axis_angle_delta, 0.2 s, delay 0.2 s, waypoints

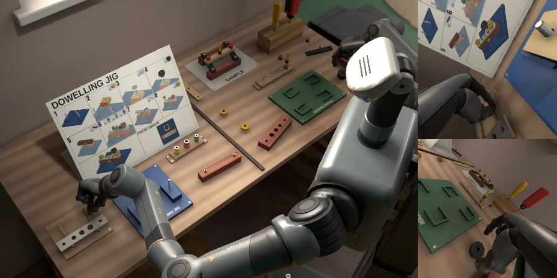R 230 -659 62, 0 0 -100, 100 -8 0, 34, tips 17 12 123, 27 80 125, 6 43 74, -13 40 67. L 698 259 31, 19 46 -86, -92 39 1, 0, tips 15 -38 123, 24 -55 125, 6 -44 68, -13 -41 60. Base. Camera 55 770 1226, 29 -58 -76, -89 -46 1

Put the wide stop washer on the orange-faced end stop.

right rotation: 0.21 0.32 0.92 0.8; gripper: 3.4; thumb: 0.0 -0.1 0.0; index: 0.0 0.1 0.0; middle: 0.0 0.0 -0.1; ring: 0.0 0.0 -0.1
left position: -1.5 -2.5 3.9; rotation: -0.76 -0.02 0.65 8.3; gripper: 0.0; thumb: 0.3 -1.0 -0.3; index: -0.1 1.1 -0.4; middle: 0.0 -0.1 -0.4; ring: 0.0 -0.1 -0.3
base: 0.0 0.0 0.0
